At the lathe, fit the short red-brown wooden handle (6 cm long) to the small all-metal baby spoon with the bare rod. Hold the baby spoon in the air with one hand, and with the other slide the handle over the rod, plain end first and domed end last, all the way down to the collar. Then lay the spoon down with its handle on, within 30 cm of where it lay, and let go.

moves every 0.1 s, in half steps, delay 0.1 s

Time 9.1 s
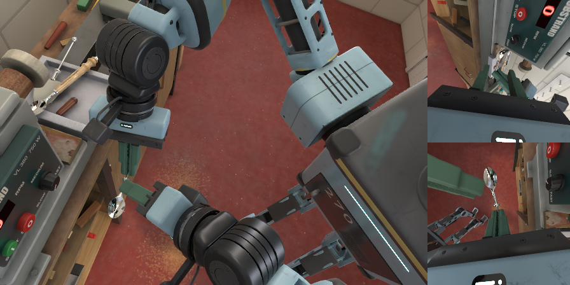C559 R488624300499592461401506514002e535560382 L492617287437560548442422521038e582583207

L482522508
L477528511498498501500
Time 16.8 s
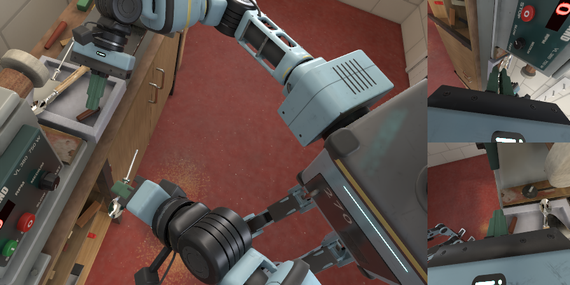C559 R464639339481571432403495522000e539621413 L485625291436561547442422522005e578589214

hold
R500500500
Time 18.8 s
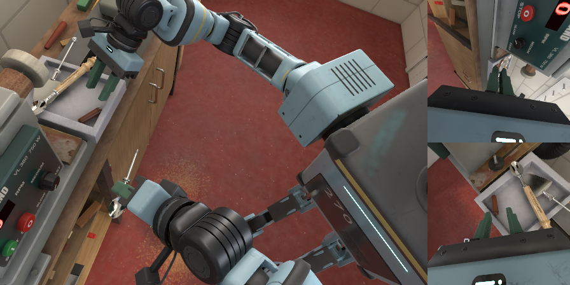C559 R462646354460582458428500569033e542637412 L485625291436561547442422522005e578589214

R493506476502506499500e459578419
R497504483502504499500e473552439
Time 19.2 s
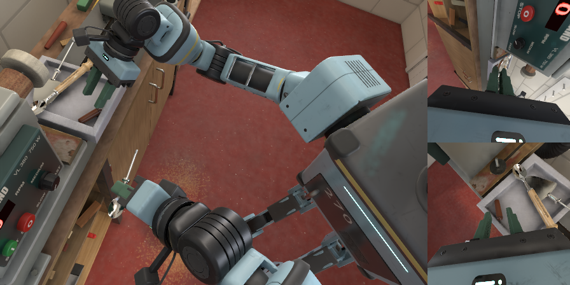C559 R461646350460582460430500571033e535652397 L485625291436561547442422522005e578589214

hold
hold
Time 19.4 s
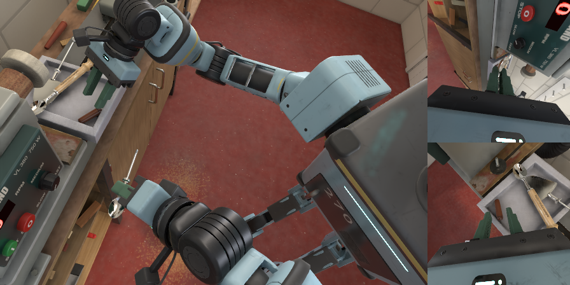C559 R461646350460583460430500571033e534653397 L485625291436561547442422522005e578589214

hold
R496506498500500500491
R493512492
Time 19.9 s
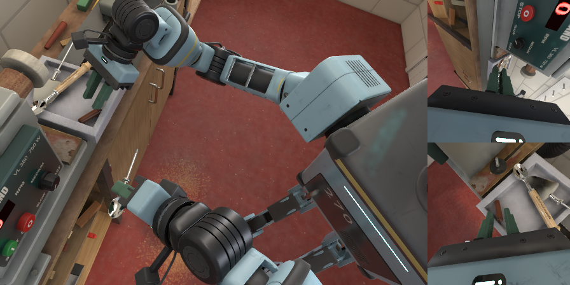C559 R460648349460583461430500571024e534653396 L485625291436561547442422522005e578589214

R484530484
R487530487
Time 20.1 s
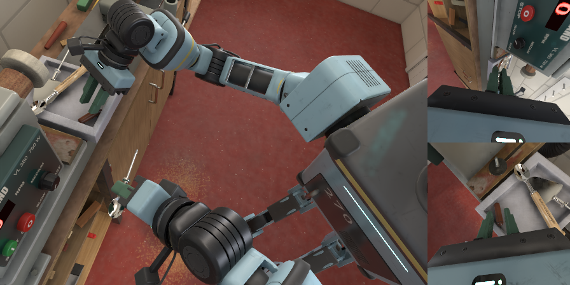C559 R458651347460583462430500572024e534653395 L485625291436561547442422522005e578589214

R492526491
R495522496
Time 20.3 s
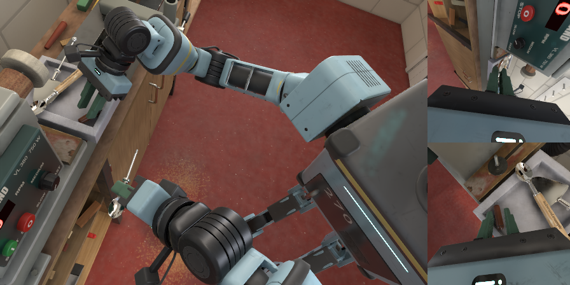C559 R457654346460583461430500572024e534654394 L485625291436561547442422522005e578589214

R496516498
R499512498
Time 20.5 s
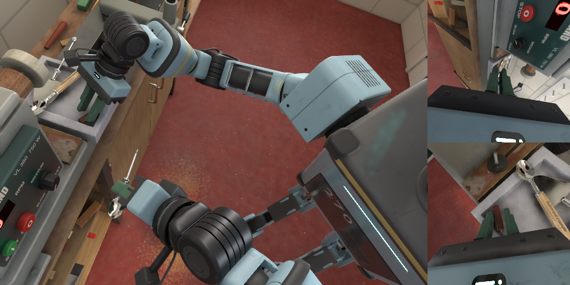C559 R456656345460583462430500572024e534656394 L485625291436561547442422522005e578589214

R499508498
hold
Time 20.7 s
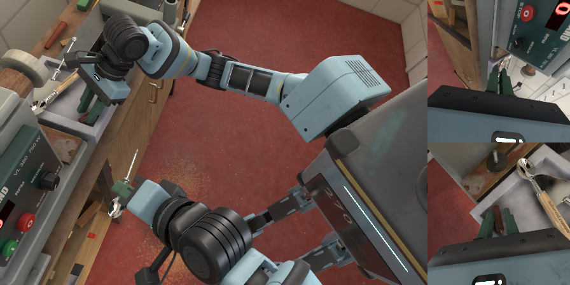C559 R456658345460583462430500572024e534656394 L485625291436561547442422522005e578589214

hold
R500500500499500498476
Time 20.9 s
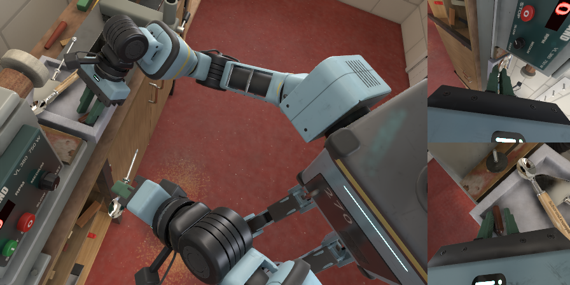C559 R456658345460583462430500572024e535656394 L485625291436561547442422522005e578589214

hold
hold
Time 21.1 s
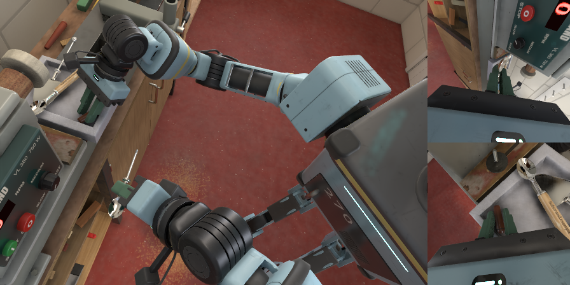C559 R456658345460583461430501572015e534656394 L485625291436561547442422522005e578589214

hold
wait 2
R500492500
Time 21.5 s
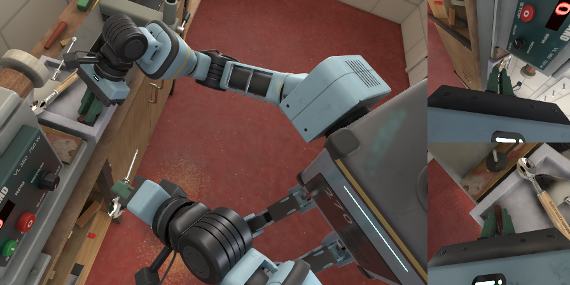C559 R456658345460583461430501572015e534656394 L485625291436561547442422522005e578589214

R503482501
R502468499
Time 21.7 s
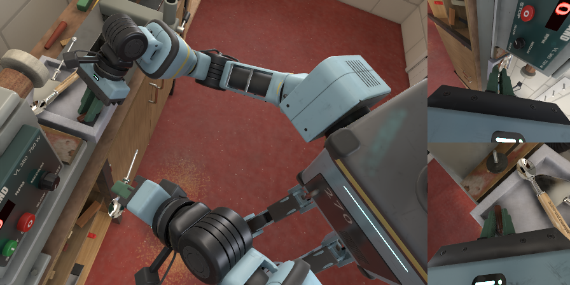C559 R456657345461583461431501572015e534656394 L485625291436561547442422522005e578589214

R503456498501496502500
R513454490500488504500
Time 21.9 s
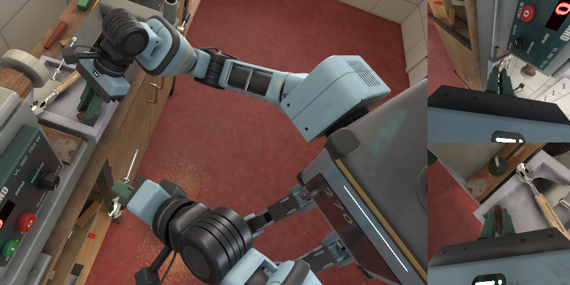C559 R456653345460583461430500572015e533655394 L485625291436561547442422522005e578589214

R525458479497478506500
R532466472497470506500
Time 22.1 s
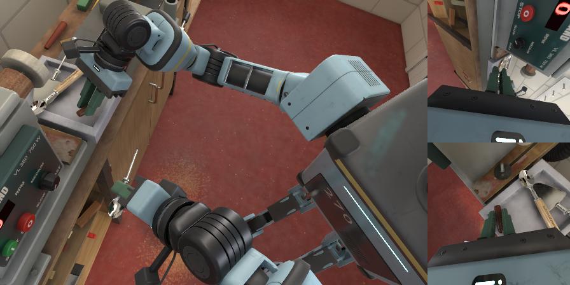C559 R458648343461582459426499568015e532652394 L485625291436561547442422522005e578589214

R536472470498466508500
R538474466496464509500
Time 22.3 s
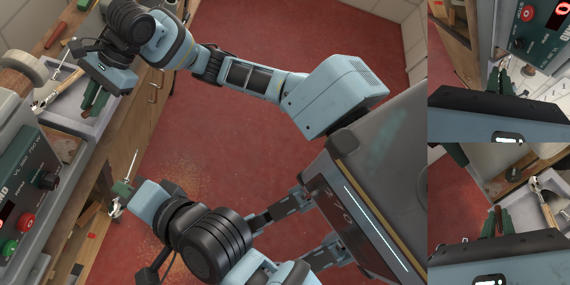C559 R462644340464581453419498558015e531652394 L485625291436561547442422522005e578589214

R538476466496464509500
R538474466496464509500
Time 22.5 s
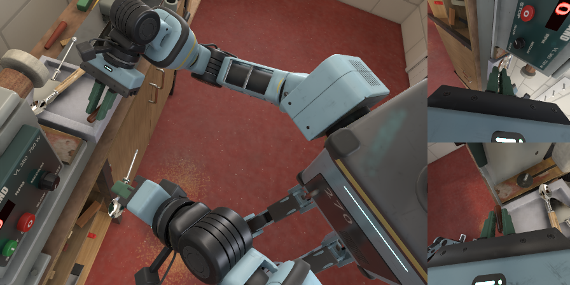C559 R466642336468579448412495547015e531652393 L485625291436561547442422522005e578589214

R539474468496464509500e498488508
R541476467496464509500e501480518
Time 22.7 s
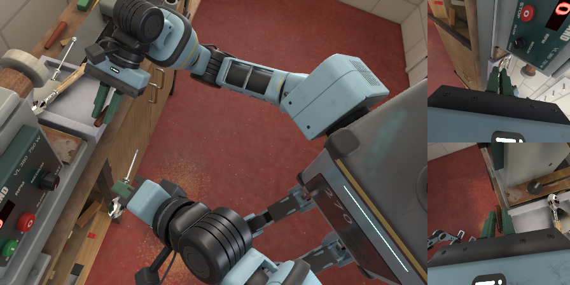C559 R470639333472577443407492535015e530652393 L485625291436561547442422522005e578589214

R542476468496464509500e498482513
R539474468496464509500e496482509
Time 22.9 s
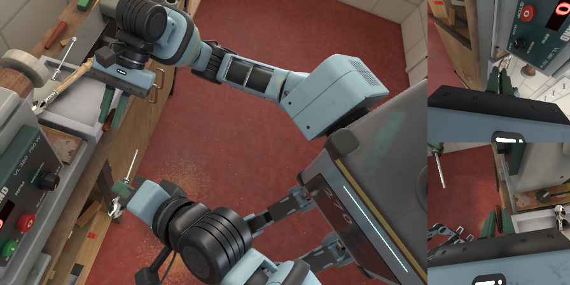C559 R475635328479575437402488519015e530649395 L485625291436561547442422522005e578589214

R539474468496464509500e496478509
R537476471495468508500e493482504
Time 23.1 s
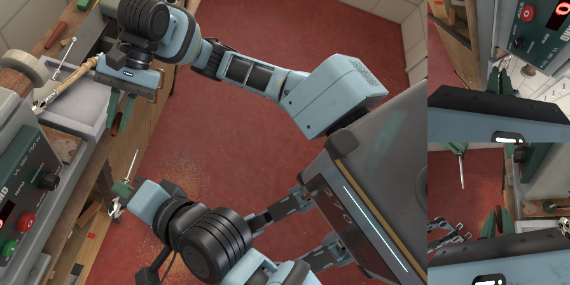C559 R478633326484574435401486509015e530648395 L485625291436561547442422522005e578589214

R536478474495470508500
R529482478497474506500
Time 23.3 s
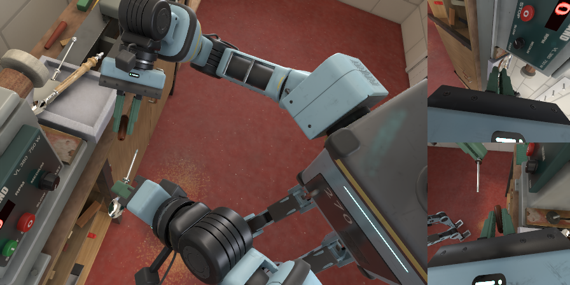C559 R483630322491572431402482494015e529645396 L485625291436561547442422522005e578590214

R522484482499480505500
R516490488499486503500
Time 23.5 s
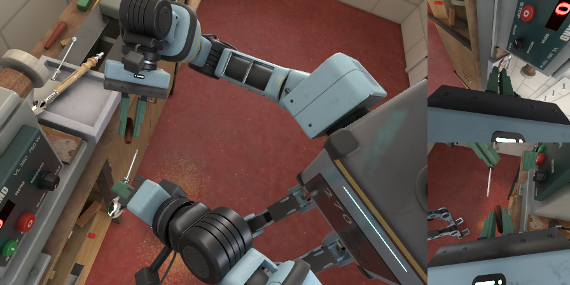C559 R485629320494572430403480488015e528645395 L485625291436561547442422522005e578589214

R511494491498490501500e500490504
hold
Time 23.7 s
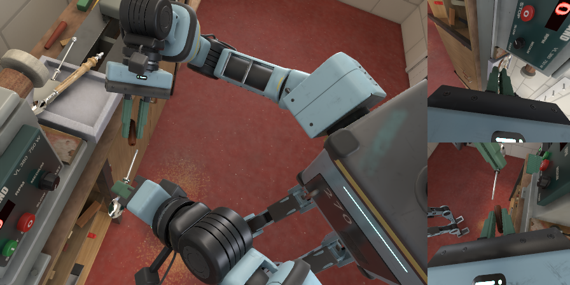C559 R487628319497571430403479484015e527645394 L485625291436561547442422522005e578589214

hold
hold
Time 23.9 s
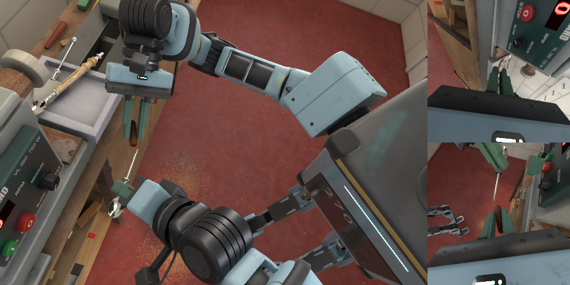C559 R487628319497571430404479483015e527643395 L485625291436561547442422522005e578589214

hold
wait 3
R502498499501502502500
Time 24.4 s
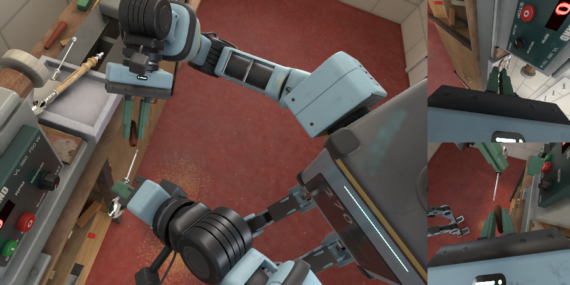C559 R487628319497571430404480483015e527643395 L485625291436561547442422522005e578589214

R503498498503504501500
R506498494503506501500
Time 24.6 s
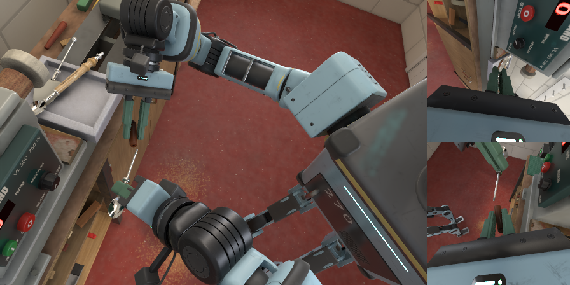C559 R487627319496571430404479484015e527643395 L485625291436561547442422522005e578589214

R508496493504508500500
R506496494504508500500
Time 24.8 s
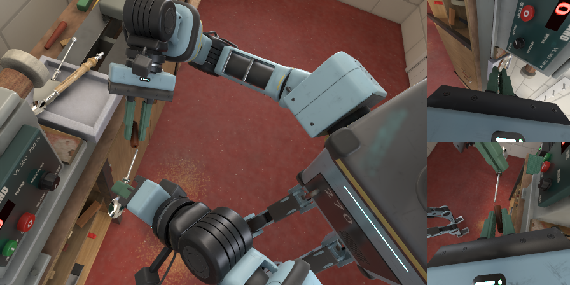C559 R488627318495572431403479486015e527643395 L485625291436561547442422522005e578589214

R504498495503506501500
R504500495
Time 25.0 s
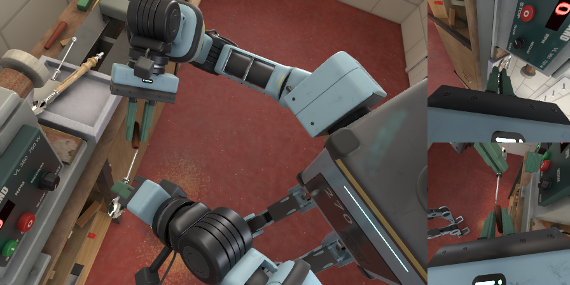C559 R489627317493573432403479488015e527642396 L485625291436561547442422522005e578589214

R503500494
R502500496
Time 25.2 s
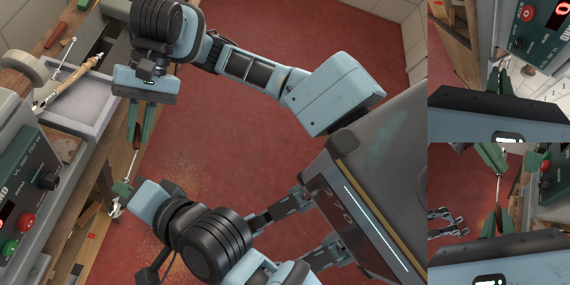C559 R489627317492573433403479489015e527642396 L485625291436561547442422522005e578589214

R503500498
R506500499
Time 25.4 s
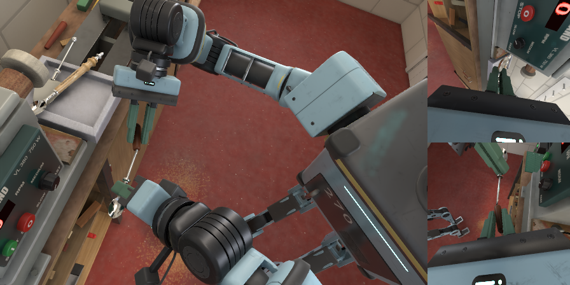C559 R489627316492573433403479489015e527642396 L485625291436561547442422522005e578589214

hold
R504498500
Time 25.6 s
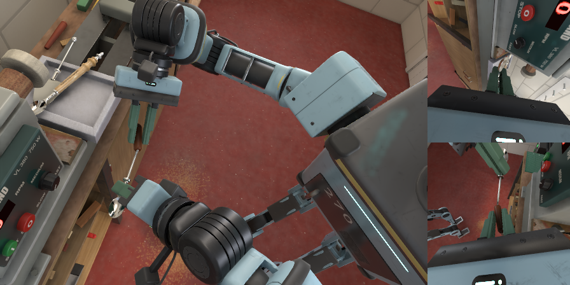C559 R490627316492573433403479489015e527642396 L485625291436561547442422522005e578589214

hold
R502502499
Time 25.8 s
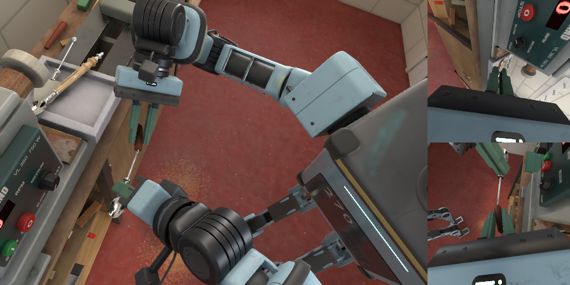C559 R490627316492573433403479489015e527641396 L485625291436561548442422522005e578589213

R499506498499500498500
R501504497498508497500
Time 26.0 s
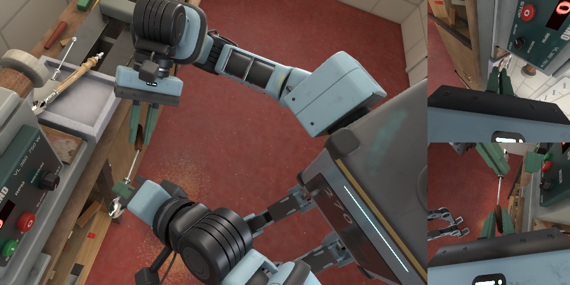C559 R490627316492573432403479489015e527642396 L485625291436561547442422522005e578589213

R502498496498518497500
R502496496496524498500
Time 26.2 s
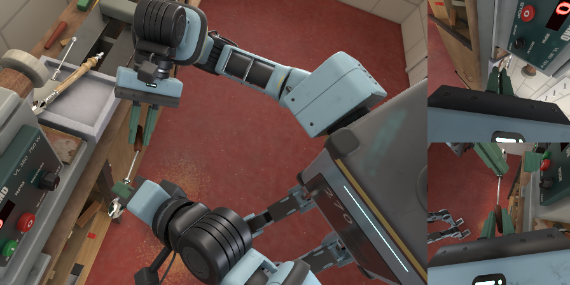C559 R490627316490573432402480494015e528642396 L485625291436561547442422522005e578589214

R502498496494526497500
R502500496494526497500
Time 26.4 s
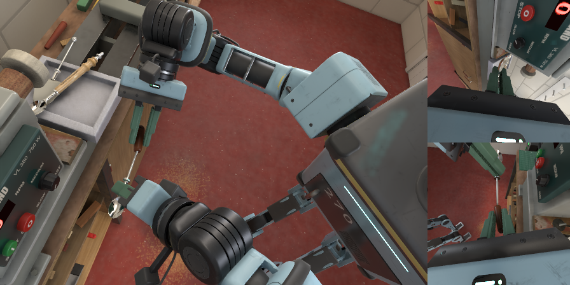C559 R490627315484572432402481504015e528642397 L485625291436561547442422522005e578589214

R501500495495524496500
R502500496496516498500
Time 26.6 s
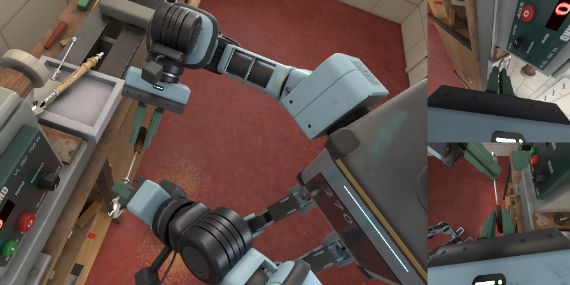C559 R490627315477570433403483516015e530643398 L485625291436561547442422522005e578589214

hold
R500500500500500500500
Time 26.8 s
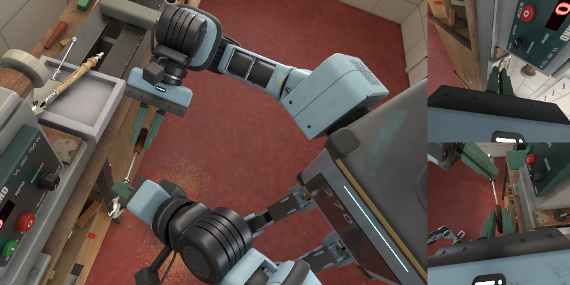C559 R491627315475570433403483519015e530643398 L485625291436561547442422522005e578589214

hold
hold
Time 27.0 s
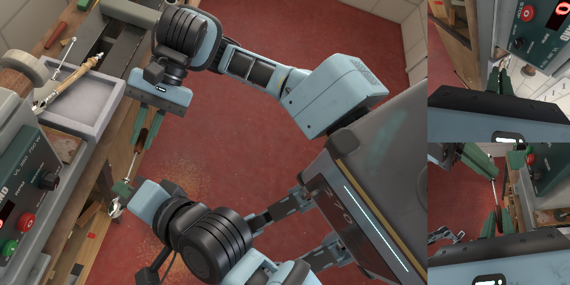C559 R490627315475570433403483518015e530643398 L485625291436561547442422522005e578589214

R499500494
R497498488
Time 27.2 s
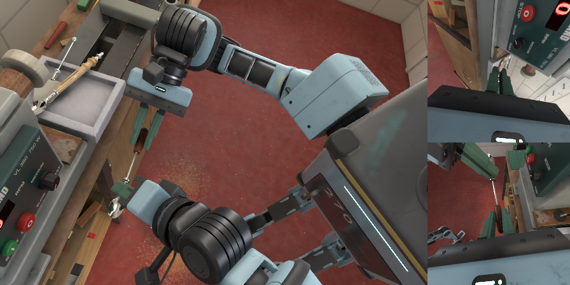C559 R490627315475570433403483518015e530643398 L485625291436561547442422522005e578589214

R497496479
R497496472
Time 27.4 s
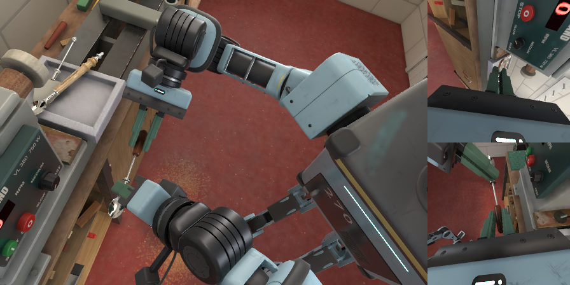C559 R490626312475570433403483518015e529642397 L485625291436561547442422522005e578589214

R495494464
R494494459
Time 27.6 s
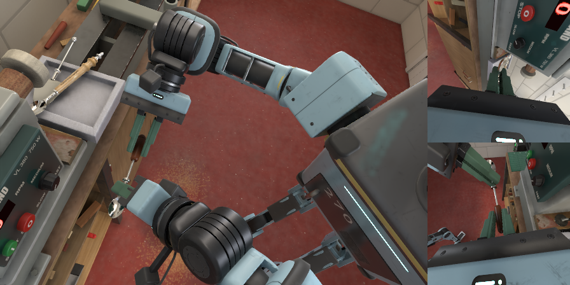C559 R490626309475570433403483518015e528641396 L485625291436561547442422522005e578589214

R495494464
R495494468
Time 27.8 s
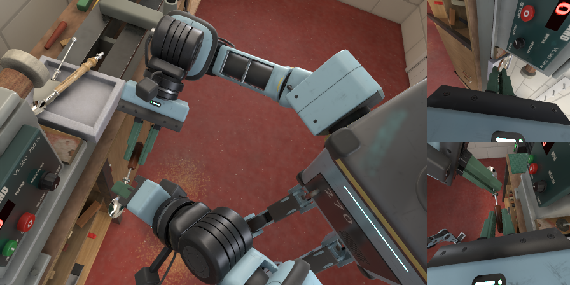C559 R489625305475570433403483518015e525641393 L485625291436561547442422522005e578589214

R497496476
R497498483
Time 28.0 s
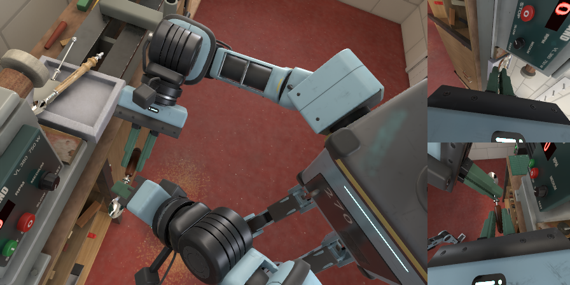C559 R488625301475570433403483518015e522640389 L485625291436561547442422522005e578589214

R498498485
R499498487
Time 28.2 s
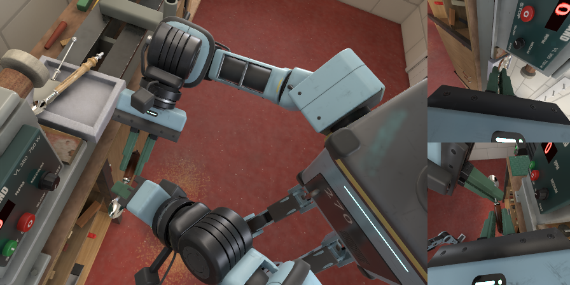C559 R488625300475570433403483518015e521640388 L485625291436561547442422522005e578589214

R500496484e489510477
R499496482e489516469
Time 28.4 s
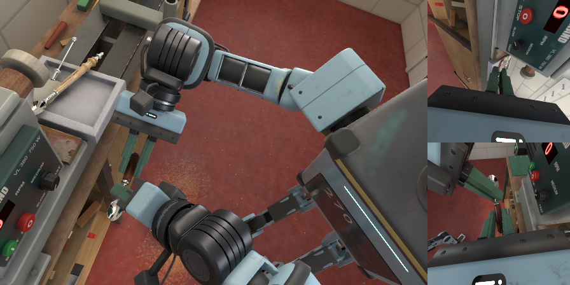C559 R488624299475571434403483519015e520640387 L485625290436561547442422522005e578589213

R498496480e490516467
R498496480e492516470
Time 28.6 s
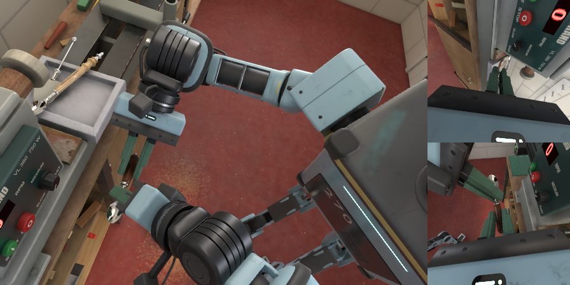C559 R488624298475571434403483518015e519642384 L485624289435561546442422521005e578589213

Re494514478
hold
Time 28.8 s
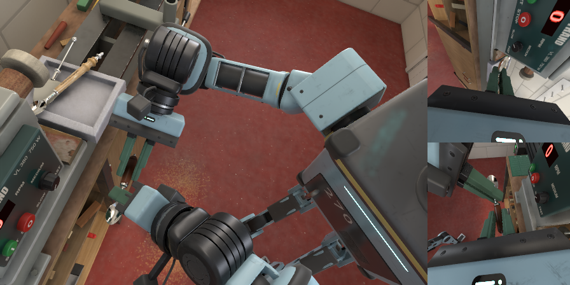C559 R487624298475572435403483518015e518643381 L484624288435561546442422521005e578589212

R502498487
hold
hold
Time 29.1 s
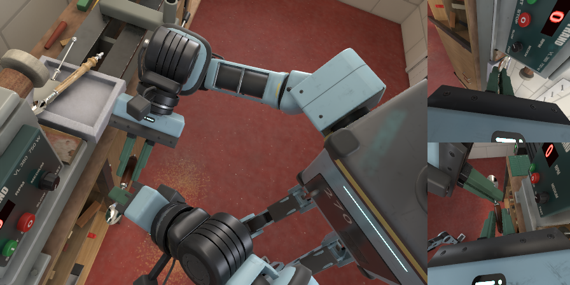C559 R487624298475572435403483519015e518643381 L484624288435561546442422521005e578589212

R502500492
R502500496
R504500502
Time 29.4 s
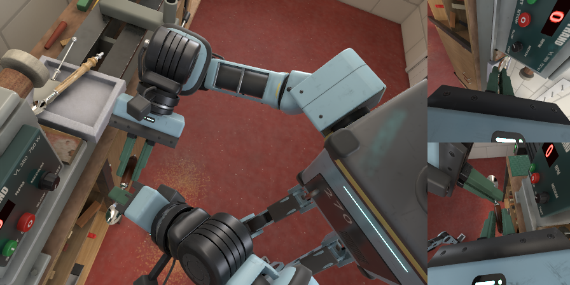C559 R487624298475571435403483519015e518643381 L485624289435561546442422521005e578589212

R504500507
R504502507
